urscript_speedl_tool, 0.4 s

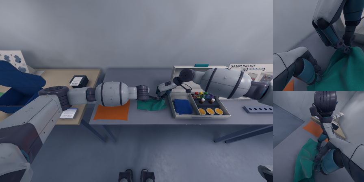R 200 594 435, -2 100 0, -99 -2 13, 0, tips 23 51 153, 36 65 155, 6 60 154. L 73 646 451, 1 100 0, -16 0 -99, 0, tips 18 -48 154, 29 -61 154, 6 -61 155. Base. Head 0 50. Camera 670, 0 77 64, 100 0 0

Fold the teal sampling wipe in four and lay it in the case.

speedl(in_tool([0.000, 0.000, 0.000, 0.00, 0.00, 0.00]), a=5) # right
rq_move(254) # right
set_thumb([0.000, 0.000, 0.000]) # right
set_index([0.000, 0.000, 0.000]) # right
set_middle([0.000, 0.000, 0.000]) # right
speedl(in_tool([-0.007, 0.006, -0.056, 0.00, 0.00, 0.00]), a=5) # left
rq_move(255) # left
set_thumb([0.000, 0.000, 0.000]) # left
set_index([0.000, 0.000, 0.000]) # left
set_middle([0.000, 0.000, 0.000]) # left
set_base([0.000, 0.000, 0.000])
set_head([0.00, 0.00])
